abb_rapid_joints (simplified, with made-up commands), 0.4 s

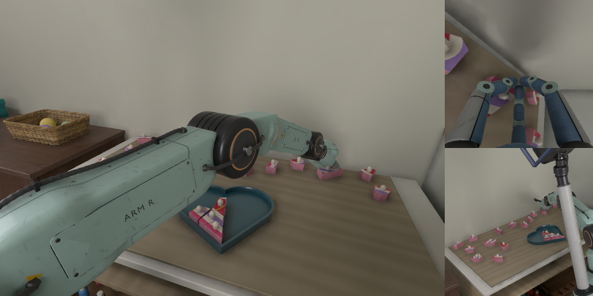R joints 24 65 37 -2 7 65, 802 -385 65, 78 -39 -49, -14 -87 47, 6, tips 0 -11 146, 9 5 146, -9 6 147. Torso joints 164. Base. Camera -73 -270 452, 87 28 -40, 32 -95 2
MoveAbsJ [24.2,65.3,37.1,-1.8,7.0,64.7], v10, fine, tool0;
g_MoveTo 5.6;
Set_thumb [0.0,-11.1,146.4];
Set_index [9.2,5.0,146.5];
Set_middle [-9.3,5.7,146.5];
Set_torso [163.6];
Set_base [0.0,0.0,0.0];

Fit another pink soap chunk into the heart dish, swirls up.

MoveAbsJ [24.0,65.3,36.7,-1.6,11.8,64.4], v40, fine, tool0;
g_MoveTo 5.7;
Set_thumb [0.0,-11.4,146.1];
Set_index [9.4,5.2,146.6];
Set_middle [-9.3,5.4,146.1];
